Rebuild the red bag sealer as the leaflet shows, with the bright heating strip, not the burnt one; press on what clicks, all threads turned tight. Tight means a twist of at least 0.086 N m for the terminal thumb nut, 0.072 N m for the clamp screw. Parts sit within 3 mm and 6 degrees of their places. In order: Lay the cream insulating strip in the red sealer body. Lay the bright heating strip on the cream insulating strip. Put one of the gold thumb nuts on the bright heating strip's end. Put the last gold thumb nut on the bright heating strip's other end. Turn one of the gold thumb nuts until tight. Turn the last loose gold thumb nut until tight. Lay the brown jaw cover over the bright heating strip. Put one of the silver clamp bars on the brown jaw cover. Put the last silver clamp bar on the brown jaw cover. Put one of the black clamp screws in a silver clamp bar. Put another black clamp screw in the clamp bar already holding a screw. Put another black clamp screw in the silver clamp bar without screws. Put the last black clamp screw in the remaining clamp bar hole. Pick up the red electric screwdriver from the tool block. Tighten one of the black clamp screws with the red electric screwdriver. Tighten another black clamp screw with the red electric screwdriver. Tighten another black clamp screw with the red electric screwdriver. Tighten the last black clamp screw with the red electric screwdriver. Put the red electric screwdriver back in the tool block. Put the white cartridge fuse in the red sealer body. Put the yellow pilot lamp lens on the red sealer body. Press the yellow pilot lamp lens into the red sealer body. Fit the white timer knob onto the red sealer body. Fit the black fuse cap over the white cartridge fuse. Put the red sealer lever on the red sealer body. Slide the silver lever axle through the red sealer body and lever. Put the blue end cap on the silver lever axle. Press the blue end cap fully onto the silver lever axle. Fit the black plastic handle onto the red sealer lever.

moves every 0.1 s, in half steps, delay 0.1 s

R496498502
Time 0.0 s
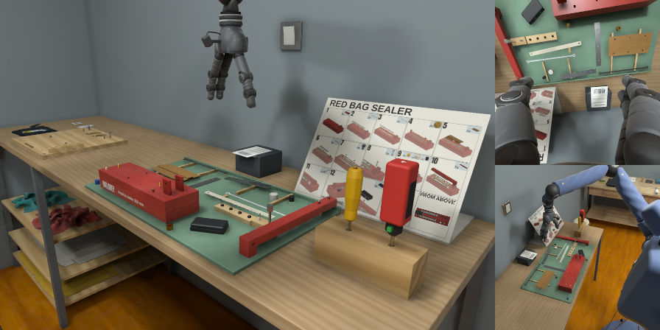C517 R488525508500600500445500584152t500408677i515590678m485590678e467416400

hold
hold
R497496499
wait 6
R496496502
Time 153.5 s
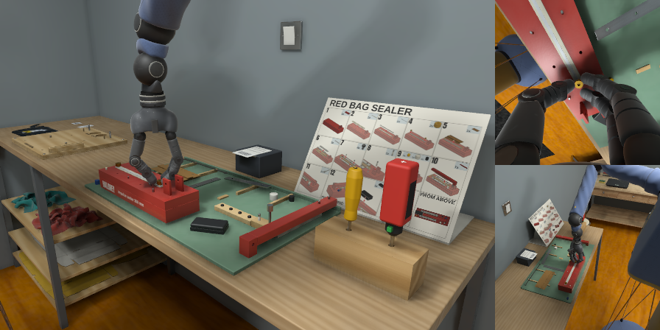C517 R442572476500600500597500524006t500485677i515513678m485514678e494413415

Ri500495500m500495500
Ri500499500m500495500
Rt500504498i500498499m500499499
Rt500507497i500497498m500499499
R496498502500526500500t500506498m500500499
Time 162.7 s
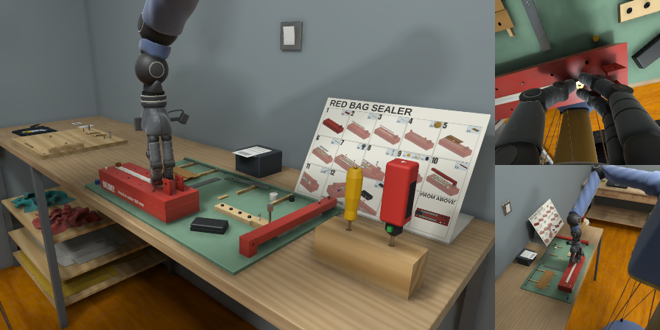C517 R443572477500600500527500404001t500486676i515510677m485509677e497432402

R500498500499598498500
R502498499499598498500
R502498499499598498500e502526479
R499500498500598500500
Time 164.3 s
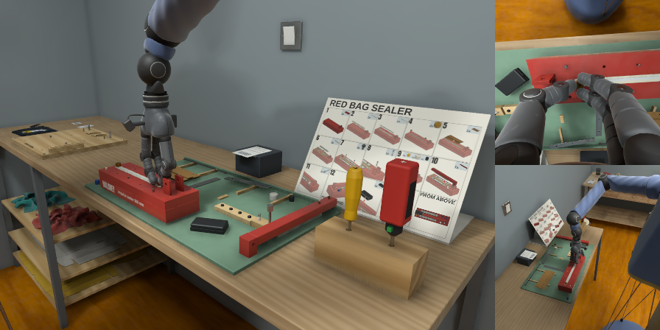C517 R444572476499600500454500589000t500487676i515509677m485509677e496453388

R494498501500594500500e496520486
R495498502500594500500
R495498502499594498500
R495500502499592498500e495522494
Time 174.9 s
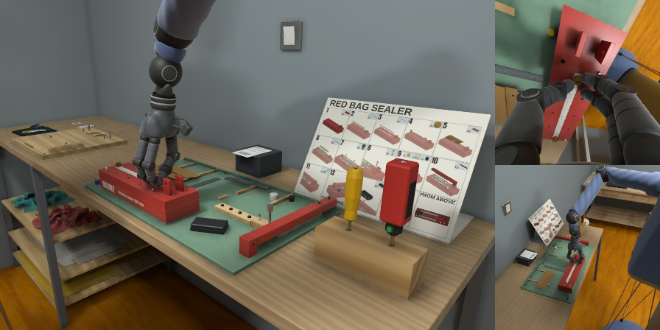C517 R442573478486599501449494414009t500484677i515516678m485515678e498436393

Ri500500499m500496500
Rt500499499m500496500
R497500499m500496500
Rm500496500
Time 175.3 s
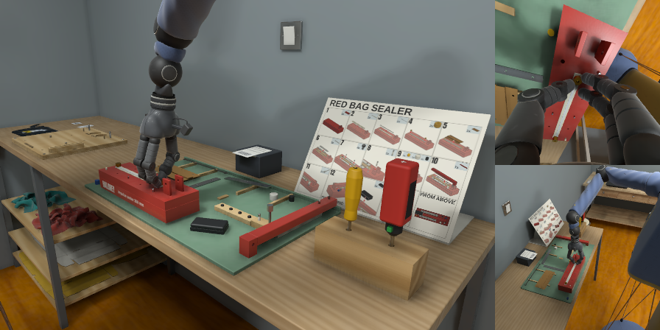C517 R442573477486599501449494414007t500484676i515516678m485511678e498436393

Rt500504499i500497499m500498499
Rt500512496i500491497m500494497
Rt500518492i500486494m500489494
Rt500519491i500485494m500489494
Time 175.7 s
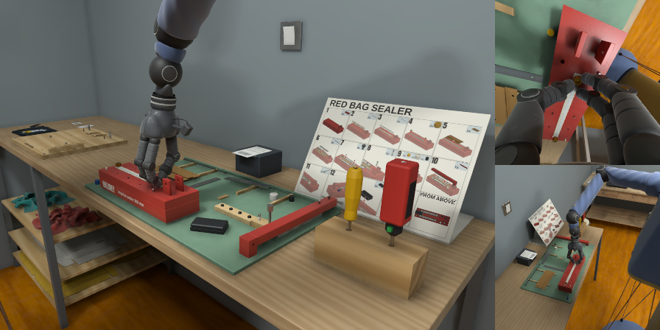C517 R442573478486599501449494414002t500485676i515515678m485506676e498436393

R497498497500504500500i500484494m500492496
R497498497500518500500e499504494
R497498499500532500500
R497498499500538500500
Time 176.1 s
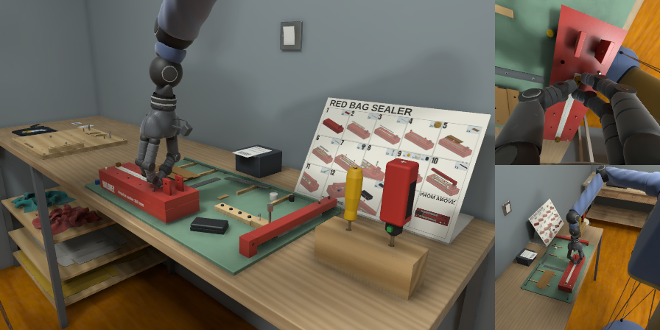C517 R442573478486599503442494419000t500487675i515514678m485500673e499437391

R497498499499540498500t500517493
R497498499497538499500
R497498499500540500500
R497498499500540500500
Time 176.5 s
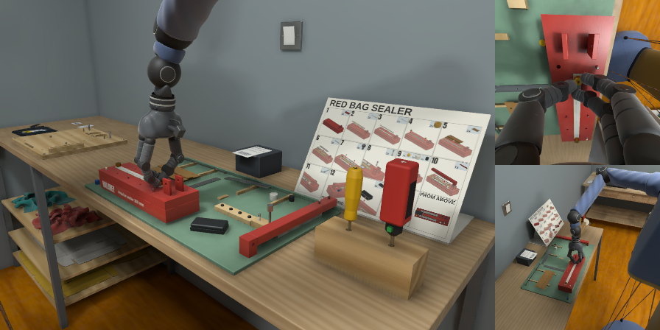C517 R442573478487599506421494439000t500487676i515515678m485499673e499440387

R497498497500540500500e500512480
R497500497500540500500
R495498498500540500500
R495498498500540500500
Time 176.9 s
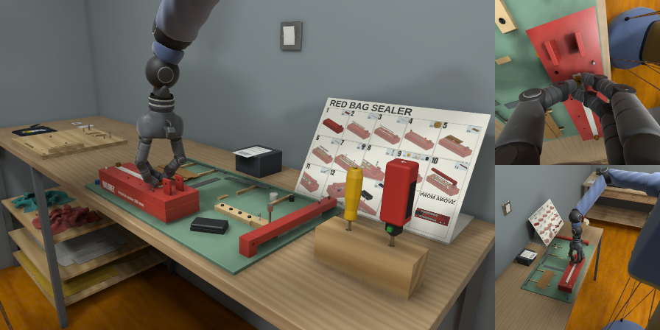C517 R443573478490599510407494465000t500487676i515514678m485499673e499443384

R497500497500538500500
R495500498500524500500
hold
hold
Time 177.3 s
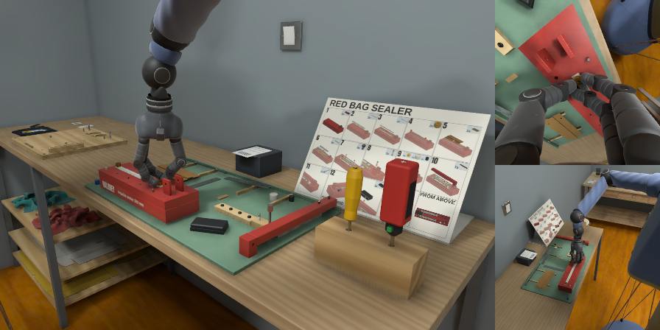C517 R443573478492599512401494485000t500487676i515514678m485499673e499445382

Rt500513494i500488495m500498499
R495498498t500504498i500496498m500499499
Rt500499500i500501500m500501500
Rt500498500i500502500m500502500
Rt500498500i500504500m500504500
Rt500497500i500504500m500505501
Rt500494500i500505500m500514503
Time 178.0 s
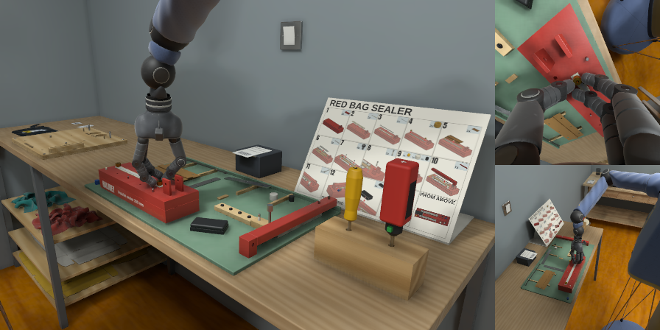C517 R443573478492599512401494485004t500483676i515517678m485502673e499445382

Rt500493500i500503500m500515504
Rt500493500m500513503
Rt500494501m500508502
Rm500505502
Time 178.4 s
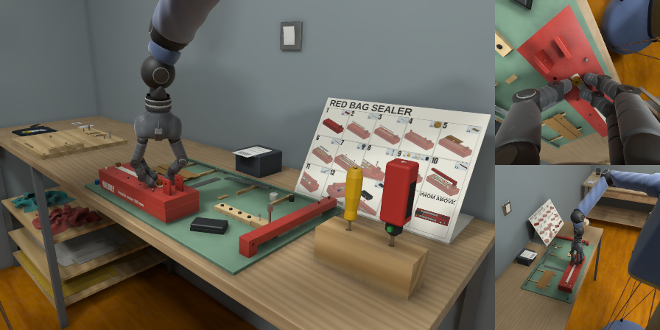C517 R443573478492599512401494485019t500477676i515521678m485516676e499445381

R499494503
R499486503
R498470501t500501500e504476498
R496460500t500503500
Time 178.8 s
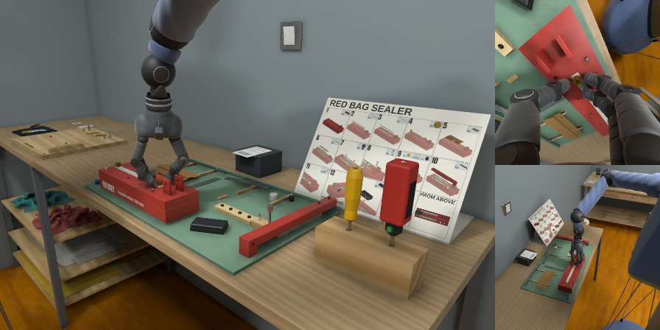C517 R443571478492599512401494485024t500474677i515521678m485520678e499442382

R496472500
R498488501t500503500
hold
Rt500501500
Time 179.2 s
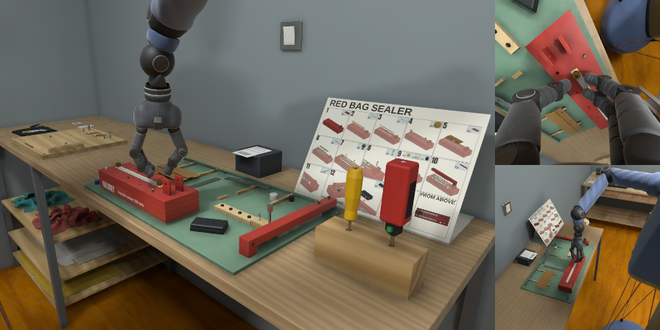C517 R443566478492599512401494485020t500478676i515521678m485520678e499440381

R496500506t500504500i500496500m500496500
R497500528497494499500t500503499i500498499m500497499
R498502554496486495500t500511496i500491497m500491497
R497502580498480495500t500502499i500499499m500498499
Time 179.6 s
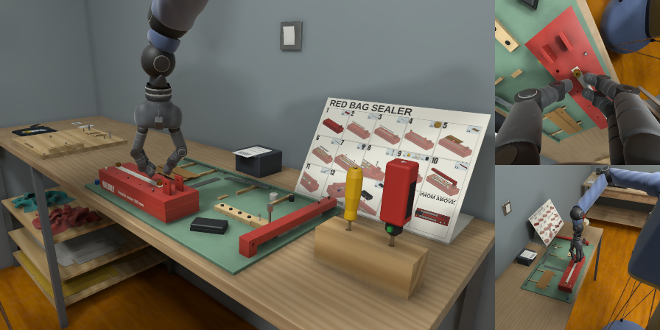C517 R443567482492599511402494482014t500481676i515518677m485517678e499440389

R498504597497476493500t500508497i500494498m500493498
R499504606497472493500t500496503i500502502m500503502e475494614
R498504608497472493500t500501500i500499500m500499500e469488617
R500504607497472493500t500495503i500502502m500504502
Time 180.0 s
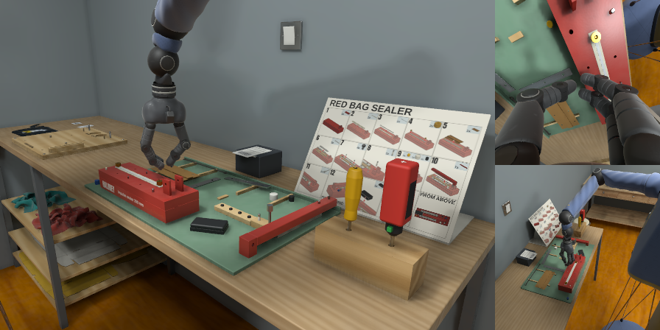C517 R443568503494600507407497464006t500486675i515515677m485514677e493438414

R501502609497472493500t500497501
R499504610497472493500
R499510606497472493500
R498524589498474495500
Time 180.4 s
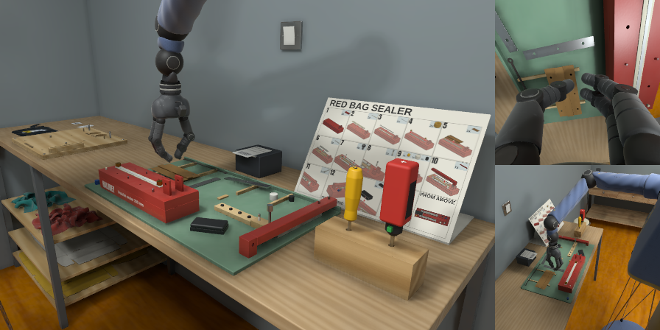C517 R443570527498600502417499445011t500482676i515516678m485516678e482438438

R497536567498478495500
R499542536498486496500e465522549
R499540512501492497500e480522524
R499524498
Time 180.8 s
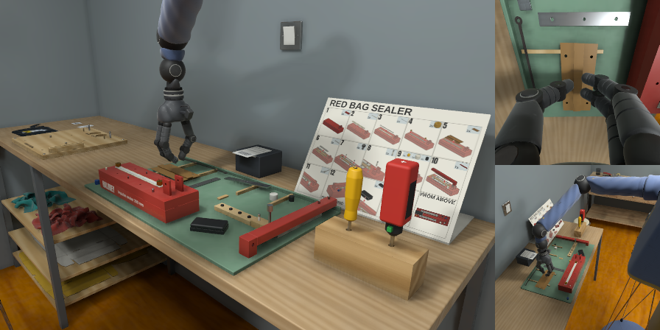C517 R444578539500600499425499433012t500482676i515516678m485516678e475441449

hold
hold
hold
R496498502
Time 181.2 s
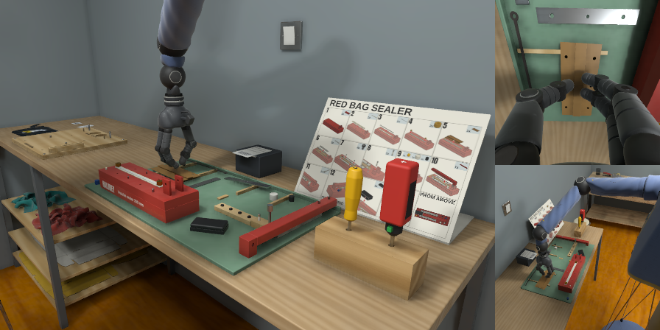C517 R444580539500600500426500433012t500482676i515516678m485516678e475442449

R496498502
hold
hold
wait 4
R493512499500498500500
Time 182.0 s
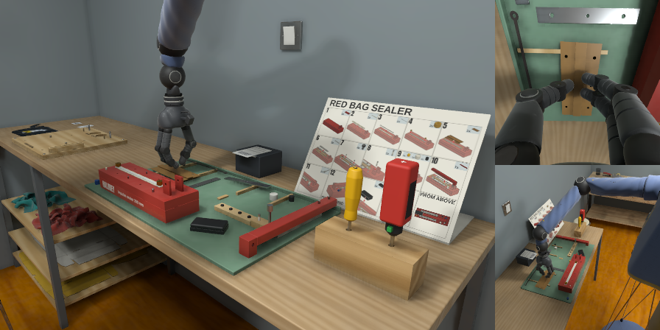C517 R443580539500600500426501433012t500482676i515516678m485516678e475442449

R490524498
R491524500497498499500
R496512500
R496504500500500500500
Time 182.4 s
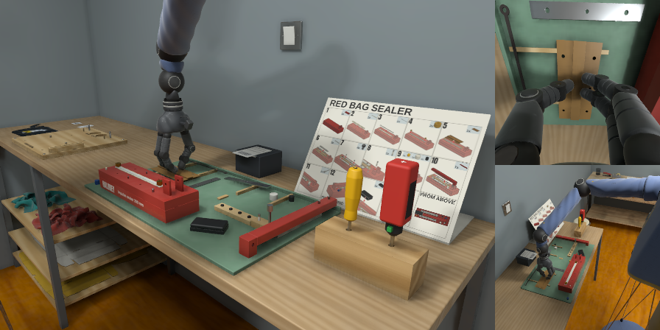C517 R442585539500600499427500432012t500482676i515516678m485516678e473445450

R497500499
hold
hold
Rt500505500i500495500m500495500
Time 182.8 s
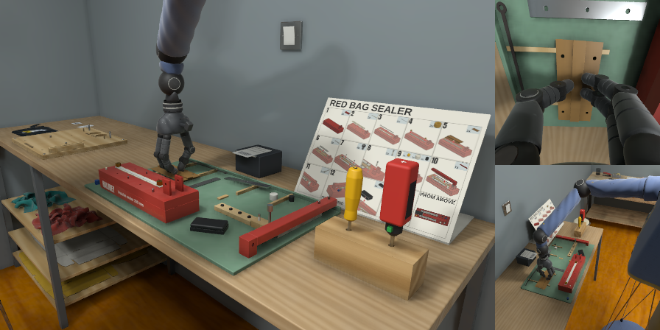C517 R442585538500600500427500432012t500482676i515516678m485516678e473445450

hold
Ri500495500m500495500
Rt500505500i500495500m500501500
Rt500505500i500495500
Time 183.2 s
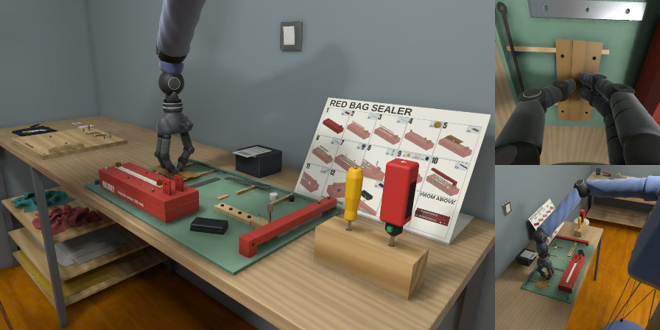C517 R442585539500600500427500432003t500487677i515512678m485513678e473445450

Rt500505500i500495500
Rt500501499i500498499m500496499
Rt500504498i500496498m500493498
hold
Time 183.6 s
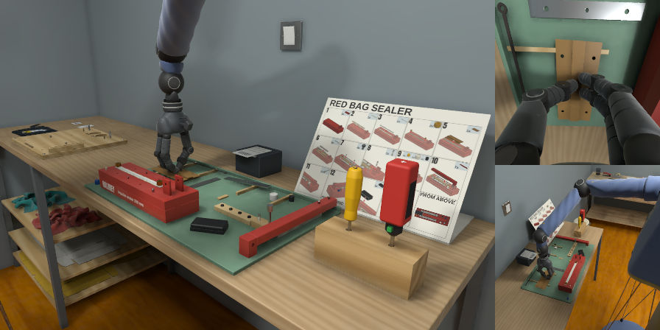C517 R442585538500600500427500432000t500489676i515511678m485511678e473445450

hold
R498500501
R498498501
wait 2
R497490499
R497484499
R498480501
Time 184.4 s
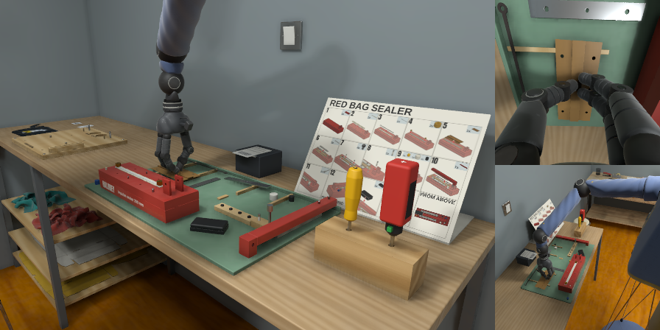C517 R442584538500600500427500432000t500489676i515511678m485511678e474444449

R496476502
R496460500
R495446494
R489444466
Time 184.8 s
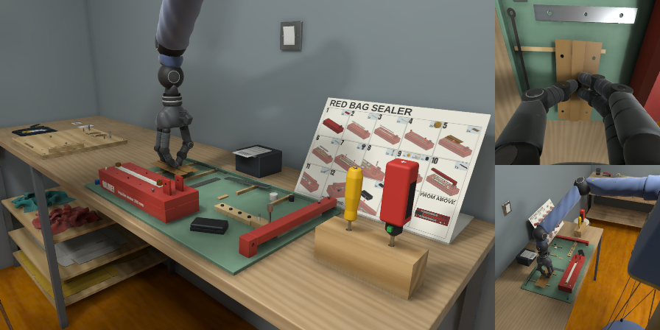C517 R442577538500600500427500432000t500489677i515511678m485511678e476439448

R479452433500498500500e533468457
R472462414e538472443
R468472405e536482440
R466476401498498501500
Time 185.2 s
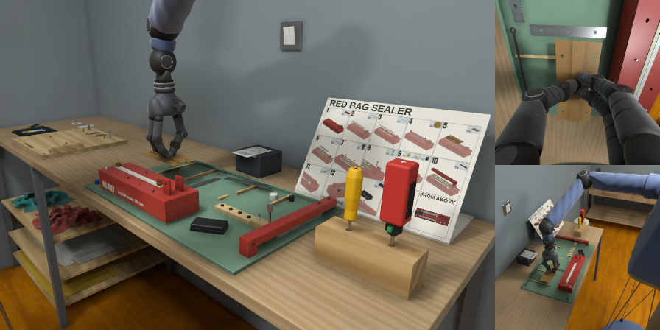C517 R438568523501600501427501431000t500489677i515511678m485511678e484433436

R467480403
R469486413498498501500
R473494425498498501500
R481510449
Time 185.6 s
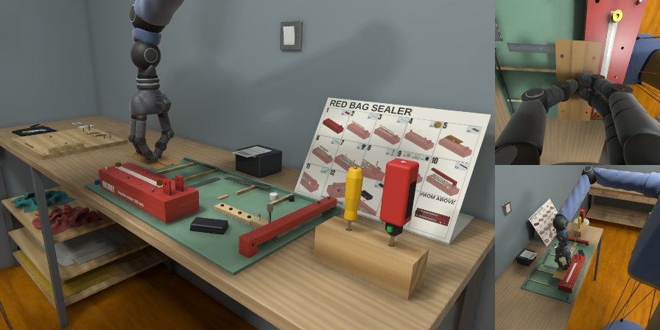C517 R432564503501600501428501430000t500489677i515511678m485511678e490431424

R490522474
R493518490
hold
hold
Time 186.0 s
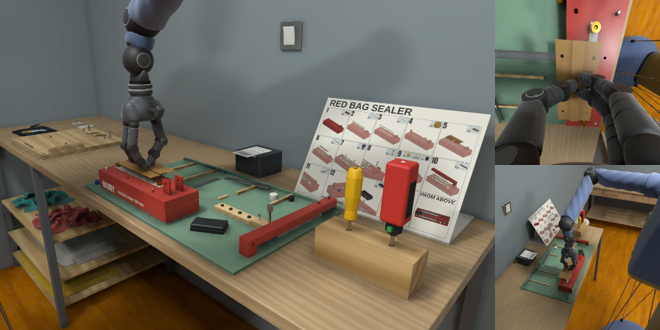C517 R430568498501600500429501430000t500489677i515511678m485511678e490434423

hold
hold
hold
hold
R490498492
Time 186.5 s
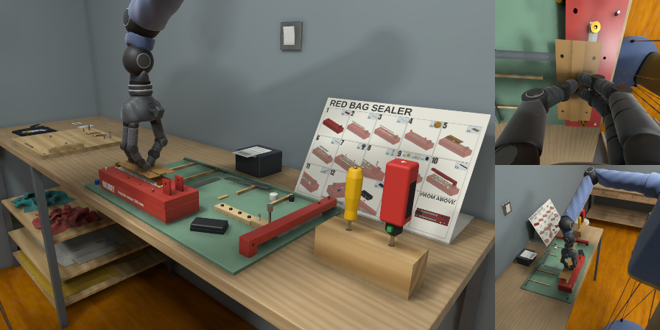C517 R430568498500600500428500430000t500489677i515511678m485511678e490434423

R479498483e502500495
R475498478500498500500e502500495
R478498481e502502495
R486504489
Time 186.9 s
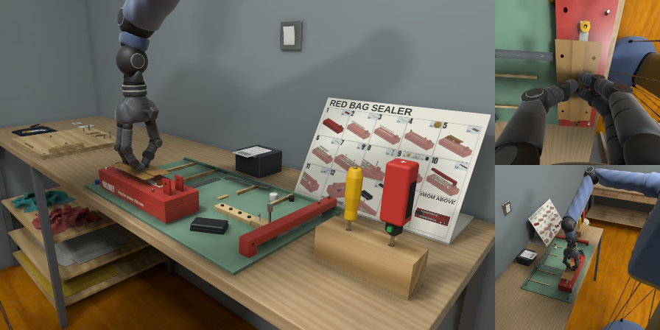C517 R426568493500600500429501429000t500489677i515511678m485511678e490434422

R495506498
R498506501
R498506501
hold
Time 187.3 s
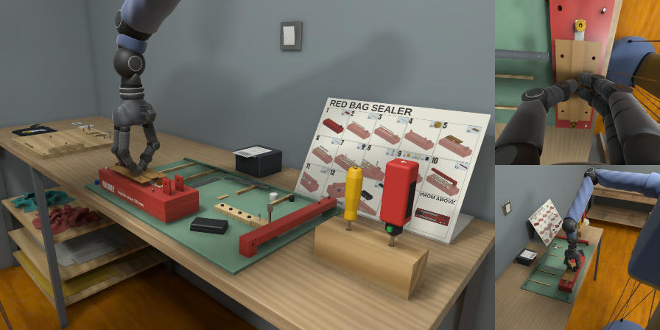C517 R426570493500600500429500429000t500489677i515511678m485511678e490435422

hold
hold
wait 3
R496500500
R496502500500502500500
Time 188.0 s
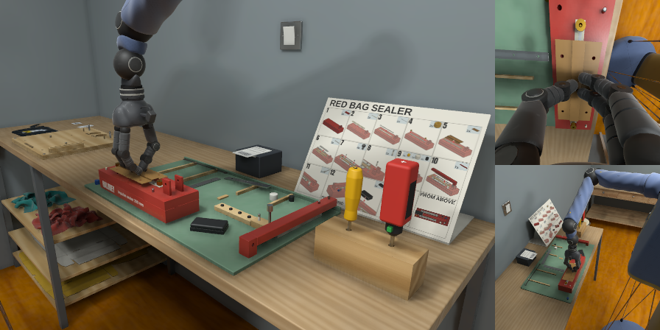C517 R426570493500600500429500429000t500489677i515511678m485511678e490436422

R496502500
R498502501
R498504501
R496504502
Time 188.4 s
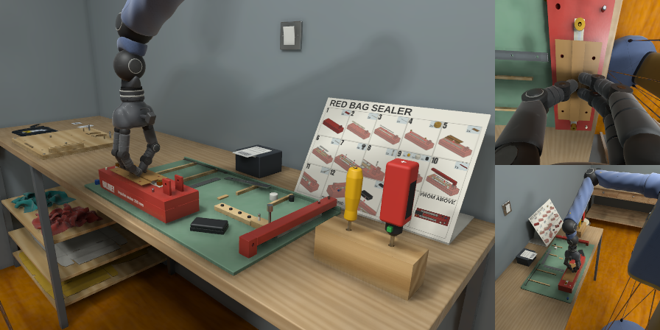C517 R426571493500600500428500430000t500489677i515511678m485511678e490437422

R496504500
R497504499
hold
hold
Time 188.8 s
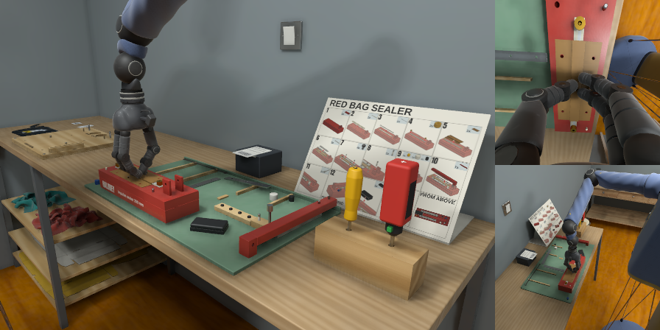C517 R426572493500600500429500430000t500489677i515511678m485511678e490437422

hold
R496498502499500498500
hold
hold
R497498499
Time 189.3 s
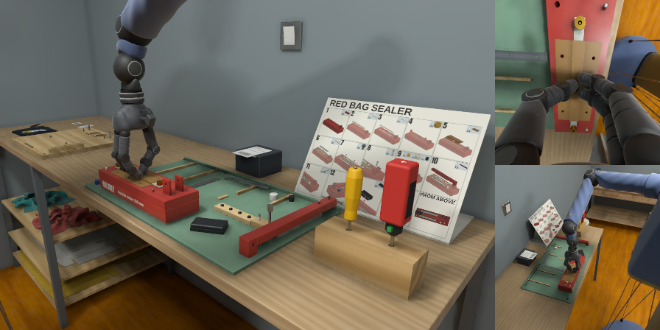C517 R425572493501600500429501430000t500489677i515511678m485511678e490437423

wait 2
Rt500504498
Rt500501499i500498499m500499500
Rt500497499i500503499m500503500
Rt500494500i500506500m500506500
Rt500493500
Rt500495501
